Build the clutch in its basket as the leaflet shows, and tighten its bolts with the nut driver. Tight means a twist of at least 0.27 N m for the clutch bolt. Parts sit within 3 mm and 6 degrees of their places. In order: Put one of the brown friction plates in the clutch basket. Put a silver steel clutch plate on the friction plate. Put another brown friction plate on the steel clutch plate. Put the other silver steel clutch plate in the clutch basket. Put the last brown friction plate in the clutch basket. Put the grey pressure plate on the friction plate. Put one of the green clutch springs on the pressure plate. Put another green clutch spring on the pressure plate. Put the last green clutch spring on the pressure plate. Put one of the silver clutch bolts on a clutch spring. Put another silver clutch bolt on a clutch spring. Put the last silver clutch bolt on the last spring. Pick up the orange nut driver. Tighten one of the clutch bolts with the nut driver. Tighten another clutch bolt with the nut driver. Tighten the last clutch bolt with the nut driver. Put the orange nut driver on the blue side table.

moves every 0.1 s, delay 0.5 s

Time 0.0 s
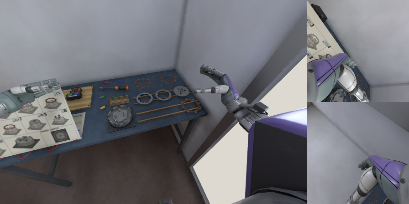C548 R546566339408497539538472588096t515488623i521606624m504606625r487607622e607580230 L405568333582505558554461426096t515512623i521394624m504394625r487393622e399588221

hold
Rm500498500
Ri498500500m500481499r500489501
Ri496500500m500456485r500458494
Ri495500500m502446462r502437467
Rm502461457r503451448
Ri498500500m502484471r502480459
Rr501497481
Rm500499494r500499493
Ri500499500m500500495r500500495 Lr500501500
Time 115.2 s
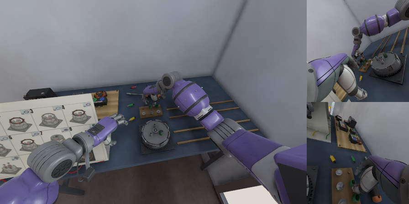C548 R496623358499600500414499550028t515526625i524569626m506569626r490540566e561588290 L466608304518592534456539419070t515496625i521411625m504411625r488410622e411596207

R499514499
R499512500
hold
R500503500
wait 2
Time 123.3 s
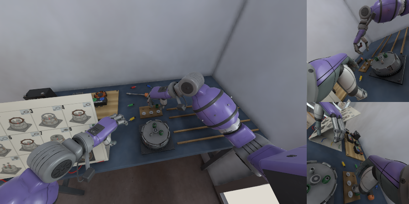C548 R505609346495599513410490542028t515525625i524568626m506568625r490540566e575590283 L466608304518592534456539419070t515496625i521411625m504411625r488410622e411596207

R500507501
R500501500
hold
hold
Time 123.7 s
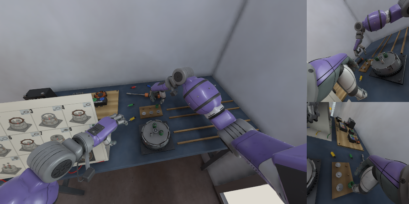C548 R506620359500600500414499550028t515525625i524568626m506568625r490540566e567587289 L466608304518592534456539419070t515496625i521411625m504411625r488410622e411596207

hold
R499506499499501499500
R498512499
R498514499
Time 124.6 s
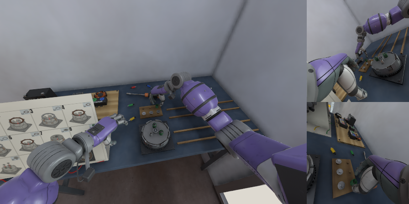C548 R506626359500600499414501551028t515525625i524568626m506568625r490540566e566589288 L466608304518592534456539419070t515496625i521411625m504411625r488410622e411596207

Rt500504500i500497500m500498500
Rt500506500i500495500m500496500
Ri500494500m500496500
Rt500505500i500494500m500496500
Rt500505500i500494500m500496500
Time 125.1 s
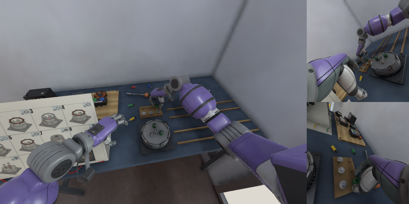C548 R506628359500600500414501551028t515526625i524568626m506568625r490540566e566589288 L466608304518592534456539419070t515496625i521411625m504411625r488410622e411596207

Rt500505500i500494500m500496500
Rt500500499i500499499m500495500
Rt501505498i499498499m500499499
Rt501510497i499496499m500498499r500501498
Ri499497499r500500497
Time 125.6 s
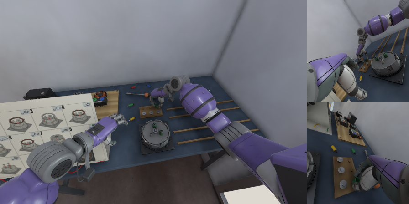C548 R506628359500600500414501551015t515532625i524561626m506563625r490540566e566589288 L466608304518592534456539419070t515496625i521411625m504411625r488410622e411596207

Rt500506499r500500497
Rr500500497
Rm500497498r500500497
Rt501507498r500500497
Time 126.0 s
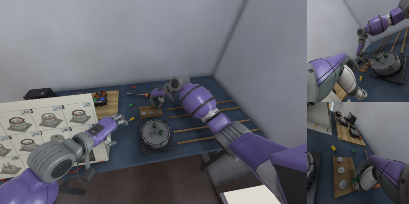C548 R506628359500600500414501551013t515533624i524559625m506562625r490540566e566589288 L466608304518592534456539419070t515496625i521411625m504411625r488410622e411596207

Rr500501498
R500499500r500501498
R500496500i499496499
R500492500r500501499
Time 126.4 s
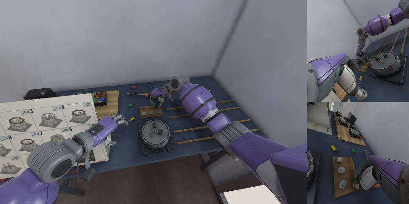C548 R506628359500600500414501551012t515534625i524559625m506562625r490541562e566589288 L466608304518592534456539419070t515496625i521411625m504411625r488410622e411596207

R500489499r500501499
R500488497
R499483492t500507498m500496499
R498478486
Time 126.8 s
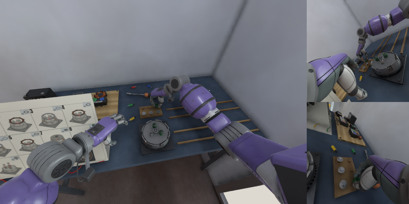C548 R506628359500600499414501551012t515534624i524559625m506562625r490541559e566589288 L466608304518592534456539419070t515496625i521411625m504411625r488410622e411596207

R497474480t500508498r500501499
R496474476
R495478470
R494485464m500496498r500500499
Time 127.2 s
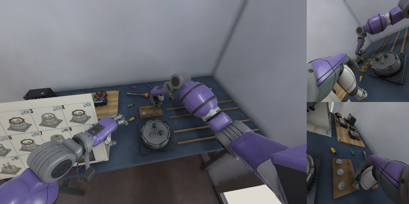C548 R506623358500600500414500551012t515534624i524559626m506562625r490542557e567588288 L466608304518592534456539419070t515496625i521411625m504411625r488410622e411596207

R494492458
R493497455
R493500454
R492501455
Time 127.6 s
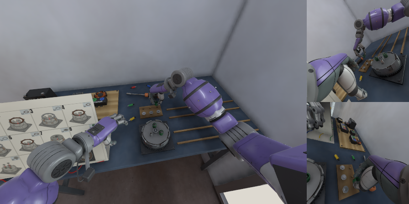C548 R504613350500600500414500551012t514534624i524559626m506562625r490543557e571589286 L466608304519592534456539419070t515496625i521411625m504411625r488410622e411596207

R493501456e503512478
R493501456500499500500
R494501462
R495501471
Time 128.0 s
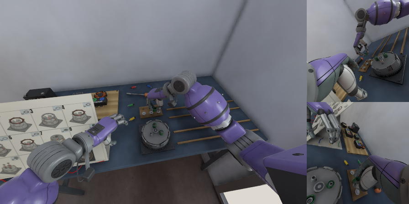C548 R502610333500600500414500551012t514534624i524559626m506562625r490543556e575593278 L466608304519592534456539419070t515496625i521411625m504411625r488410622e411596207

R497500485
R499500495
hold
hold
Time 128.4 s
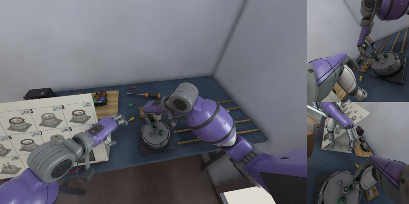C548 R499610314500600501414500550012t514534624i524559626m506562625r490543556e577597270 L466608304518592534456539419070t515496625i521411625m504411625r488410622e411596207

R500500500
hold
hold
R500505498
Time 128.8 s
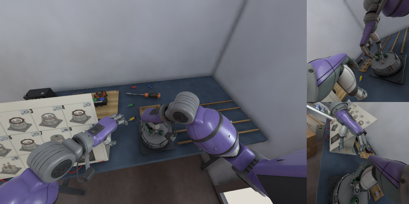C548 R498610309500600500414500550012t514534624i524559626m506562625r490543556e577598268 L466608304518592534456539419070t515496625i521411625m504411625r488410622e411596207

R501510497
R501512497
R501512499
R500512500
R500511500
R500506500
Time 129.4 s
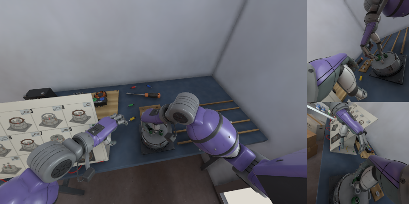C548 R498612308500600500414500550012t514534624i524559626m506562625r490543556e577598266 L466608304518592534456539419070t515496625i521411625m504411625r488410622e411596207

R500502500
hold
hold
Rt501504499i500498499m500498499
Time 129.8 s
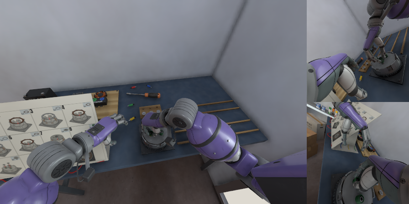C548 R498617308500600500414500550012t514534624i524559626m506562625r490543556e579599264 L466608304518592534456539419070t515496625i521411625m504411625r488410622e411596207

Rt500501500i500499500m500499500
Rt500499500i500501500m500501500
Rt500498500i500502500m500502500
Rt500498500i500503500m500503500
Rt500497500i500503500m500503500
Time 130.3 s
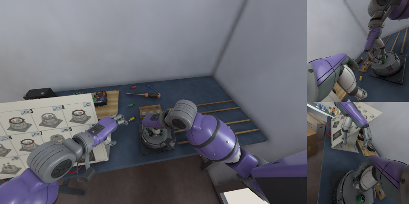C548 R498618308500600500414500550012t515534625i524559625m506562625r490543556e579599263 L466608304518592534456539419070t515496625i521411625m504411625r488410622e411596207

Rt500495500i500506500m500504500r500498504
Ri500504500m500502500r500499505
Rm501500500r500499505
Rt501499500m500499500r500499505
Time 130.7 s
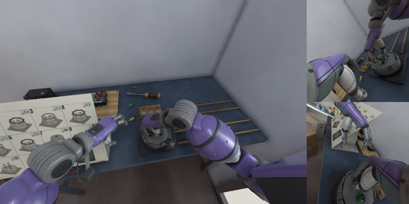C548 R498618308500600500414500550016t514532625i524561626m506565625r490543556e579599263 L466608304518592534456539419070t515496625i521411625m504411625r488410622e411596207

Rr500499505
Rr500499504
hold
hold
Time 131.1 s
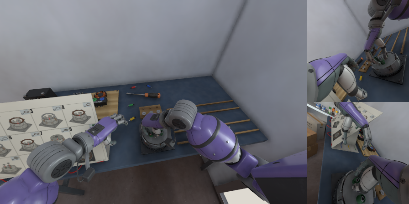C548 R498618308500600500414500550025t514527625i524566626m506568625r490542561e579599263 L466608304518592534456539419070t515496625i521411625m504411625r488410622e411596207

R500492500
R500483500
R500475500
R500473500
R500475500
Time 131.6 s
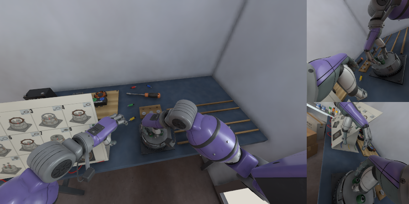C548 R498618308500600500414500550025t515527625i524566626m506567625r490540566e579599263 L466608304518592534456539419070t515496625i521411625m504411625r488410622e411596207

R500482500
R500491500
R500497500
hold
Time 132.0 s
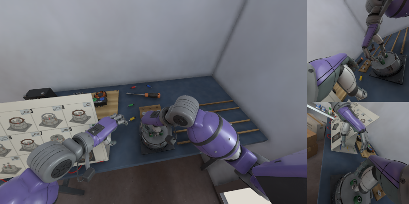C548 R498610308500600500414500550025t515527625i524566626m506567625r490540566e577597268 L466608304518592534456539419070t515496625i521411625m504411625r488410622e411596207

hold
Rt500499500i500502500m500499500
Rt500491501i499512502m500493496
Rt500477502i497526502m499481478
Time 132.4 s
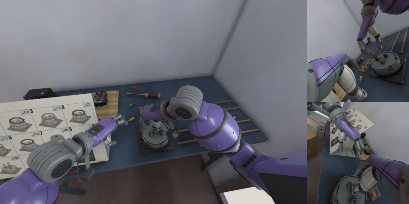C548 R498604308500600500414500550025t515527625i524566626m506567625r490540566e576596271 L466608304518592534456539419070t515496625i521411625m504411625r488410622e411596207

Rt500468499i494531499m500480463
Rt500471497i494525496m501489461
Ri494513496m501496474
Ri497505498m500499489
Rm500499495
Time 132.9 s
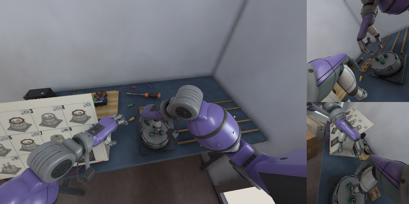C548 R498604308500600500414500550037t515517626i523581628m505556617r490540566e576596271 L466608304518592534456539419070t515496625i521411625m504411625r488410622e411596207

hold
hold
hold
hold
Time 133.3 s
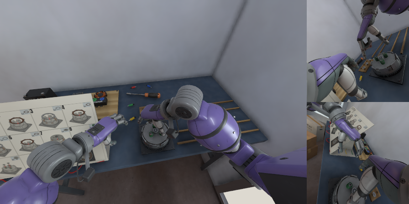C548 R498604308500600500414500550071t515489623i515605624m506544576r490540566e576596271 L466608304518592534456539419070t515496625i521411625m504411625r488410622e411596207

hold
R501496505501501501500t500510501i500495501
R503492511503501502500t500515501i500489501
R505491519505501503500t500514498i500488500
R507494525507501504500t500511493i500492498
R509497532509502505500t501512485i500492490
R510500535510503505500t501510485i501489482
R510506537508503504500t501510490i501490485
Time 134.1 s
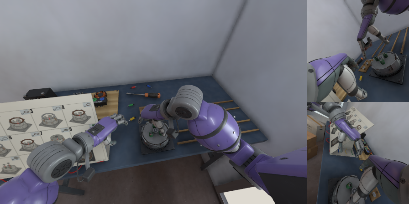C548 R498603309499600501414499551063t515494624i515599626m506544574r490540566e576596272 L466608304518592534456539419070t515496625i521411625m504411625r488410622e411596207

R509513536504504503500t501510496i501490492
R508520535500505502500t500502499i500498498
R508524533496505500500t500503499i500496499m500500498r500500498e492502504
R507526531494505499500i500496500m501500500r500500501
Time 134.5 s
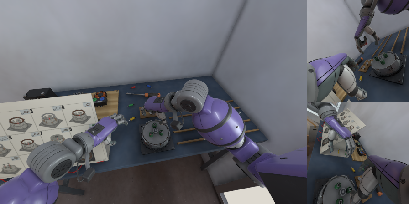C548 R501601321494599512415489552037t516512613i516584619m506544574r490540566e580594271 L466608304518592534456539419070t515496625i521411625m504411625r488410622e411596207

R506527528494505499500m500500501r500500501
R505527524495504500500t500502500r500500501
R504525520496504500500t500499500i500498500
R503523515t500502500i501496499m500500498r500500498
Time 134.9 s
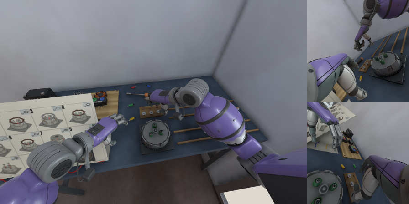C548 R505607335491598515419484556024t517520607i517574607m506544574r490540566e580594272 L466608304518592534456539419070t515496625i521411625m504411625r488410622e411596207

R502521510499502499500t500499500i500499500m501500500r500500499
R501518504t501501500i500501500m500500501r500500501
R501514501m500500501r500500501
R501509500500500500500t500501500
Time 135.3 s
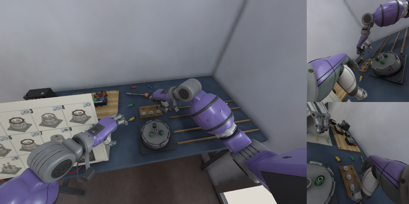C548 R507618346492599507423489562019t517523606i517570607m506544574r490540566e576594275 L466608304518592534456539419070t515496625i521411625m504411625r488410622e411596207

hold
hold
hold
hold
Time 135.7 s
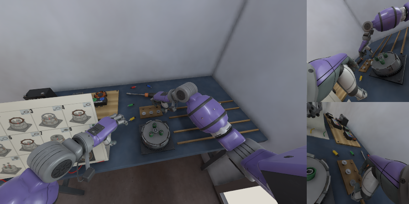C548 R508626350493600506424491564018t517524606i517569607m506544574r490540566e574595275 L466608304518592534456539419070t515496625i521411625m504411625r488410622e411596207

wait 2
R499505500
R499509499
R499511499
R500510500
R500507500
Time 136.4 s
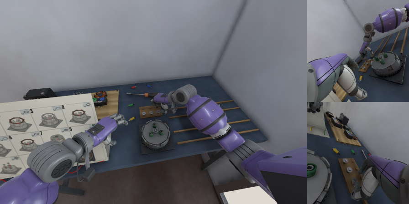C548 R508627350493600506424491564017t517524606i517569607m506544574r490540566e574595275 L466608304518592534456539419070t515496625i521411625m504411625r488410622e411596207

hold
hold
hold
Rt500505500i500496500
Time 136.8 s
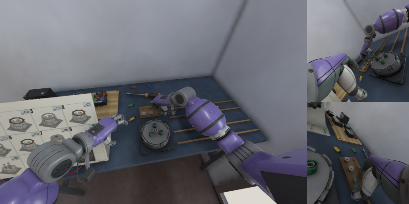C548 R508631350493600506424491564017t517524606i517569607m506544574r490540566e573596274 L466608304518592534456539419070t515496625i521411625m504411625r488410622e411596207

hold
Ri501496500
Ri501495500
Rt500501500
Rt500502500i500496500
Rt500503500i500496500
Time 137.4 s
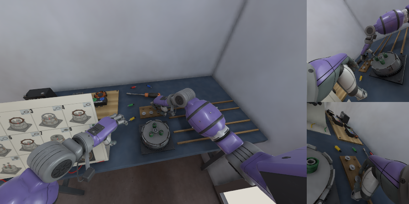C548 R508632349493600506424491564014t517527606i517567607m506544574r490540566e573596273 L466608304518592534456539419070t515496625i521411625m504411625r488410622e411596207

Rt501500500i500499500
Rt501502499i501497498m500500498r500500498
Rt501503498i501496497m500500497r500500497
Rt500504498i501494497m500500497r500500497
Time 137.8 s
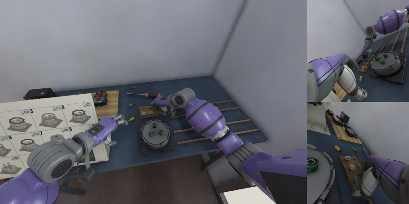C548 R508632349493600506424491564008t517530606i518562608m506544574r490540566e573596273 L466608304518592534456539419070t515496625i521411625m504411625r488410622e411596207

R500500500m500500497r500500497
Ri501494498m500500497r500500497
Rm500500497r500500497
hold
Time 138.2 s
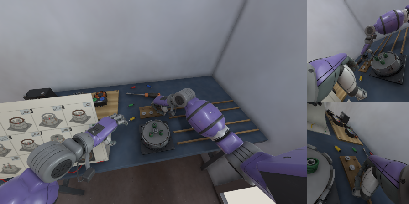C548 R508632350493600506424491564008t518530606i518562608m506544573r490540565e573596273 L466608304518592534456539419070t515496625i521411625m504411625r488410622e411596207

R500498500i501494497m500500497r500501497
R500495500
R500491500m500500497r500501498
R500490500
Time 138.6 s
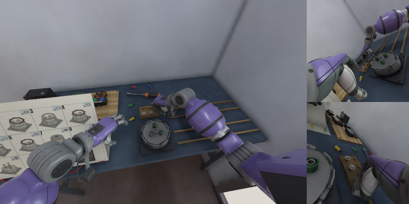C548 R508632350493600506424491564007t518531606i518562608m506544569r490540561e573596273 L466608304518592534456539419070t515496625i521411625m504411625r488410622e411596207

R499486498m500501498r500501498
R499481495
R499475492
R498471490
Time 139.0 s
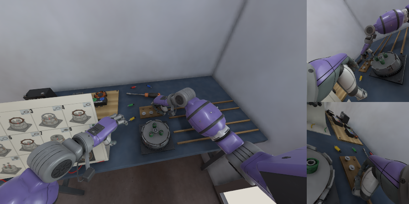C548 R508631349493600506424491564007t518531606i518562608m506544566r490541558e574596274 L466608304518592534456539419070t515496625i521411625m504411625r488410622e411596207

R497471485
R496475478500498500500
R495482470499497500500
R493490463499496500500
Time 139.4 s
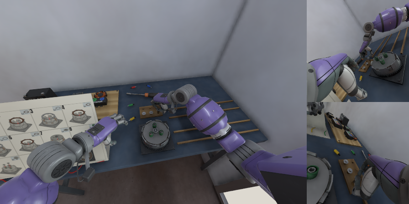C548 R508624348493600506424491565008t518531606i518562608m506545564r490542556e575595275 L466608304518592534456539419070t515496625i521411625m504411625r488410622e411596207

R493497460499496500500
R493500460500496500500
R494505468500496500500e503507482
R496510479
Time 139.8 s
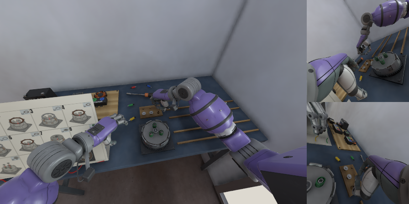C548 R506613341493600506423491563008t518531606i518562608m506545564r490542556e578594274 L466608304518592534456539419070t515496625i521411625m504411625r488410622e411596207

R498510490
R499505497
Rt499503499i501493496m500500499r500501500
hold
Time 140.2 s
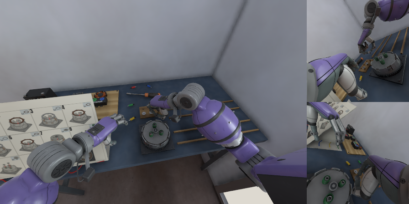C548 R504611325493600506420491559008t518531606i518562608m506545564r490542556e580597267 L466608304519592534456539419070t515496625i521411625m504411625r488410622e411596207

hold
hold
hold
hold
